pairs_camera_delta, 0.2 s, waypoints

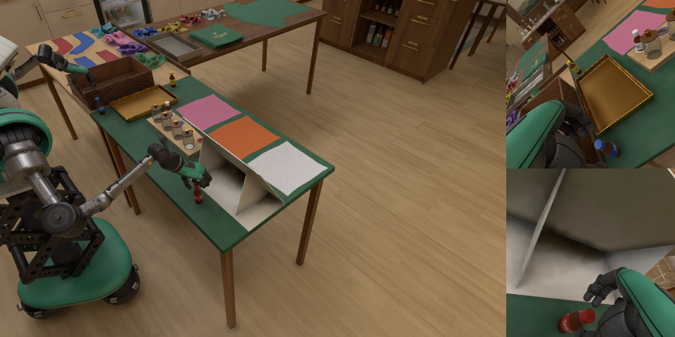R -211 62 1205, -2 73 69, 96 -19 22, 37, tips 14 21 125, 24 73 125, 6 73 125, -10 40 66, -21 39 60. L -790 -380 1536, -2 72 70, -75 45 -49, 41, tips 15 -19 124, 21 -75 125, 4 -75 125, -12 -76 122, -27 -78 110. Base. Camera 1792, 2 -72 -69

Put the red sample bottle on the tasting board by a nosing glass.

R: position x=+0 y=+0 z=+0 grip=-12 thumb thumb_x=+1 thumb_y=+7 thumb_z=+0 index index_x=+0 index_y=-5 index_z=+0 middle middle_x=+0 middle_y=-5 middle_z=+0 little little_x=+0 little_y=+0 little_z=+0 | L: position x=+0 y=+0 z=+0 grip=+1 thumb thumb_x=+1 thumb_y=+1 thumb_z=+0 index index_x=+0 index_y=+1 index_z=+0 middle middle_x=+0 middle_y=+0 middle_z=+0 ring ring_x=+0 ring_y=+0 ring_z=+0 little little_x=+0 little_y=+0 little_z=+0 | base forward=+0 left=+0 turn_left=+0.0
